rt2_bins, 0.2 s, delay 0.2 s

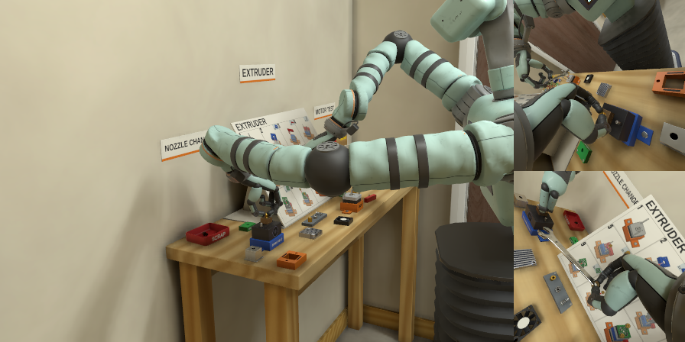R 502 -137 123, -1 0 -100, 99 10 -1, 0, tips 15 29 91, 15 49 92, 5 29 64. L 581 76 67, -1 -1 -100, 70 71 -1, 0, tips 15 -30 90, 16 -47 92, 6 -37 53. Base. Camera 296 1050 404, 29 -93 -22, -96 -29 -4

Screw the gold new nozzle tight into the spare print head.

0 128 128 128 128 128 128 255 128 128 128 128 128 128 128 128 128 128 128 128 128 128 127 254 128 128 128 128 128 128 128 128 128 128 128 128
